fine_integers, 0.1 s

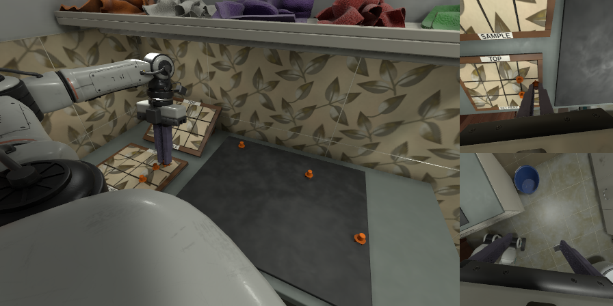R 419 -336 219, 0 0 -100, 0 -100 0, 128. L 224 583 76, -19 -15 -97, 59 -81 1, 12. Base. Head 56 38. Camera 118 71 475, 44 65 -62, 83 -56 0
41945,-33607,21933,-31403,34,3,12800,22444,58281,7594,28824,9445,-3507,1190,0,0,0,9780,6625

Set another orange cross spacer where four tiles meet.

41935,-33598,21942,-31408,34,4,12800,19787,62705,7395,29228,8759,-3537,788,-7,1,1,9778,6626
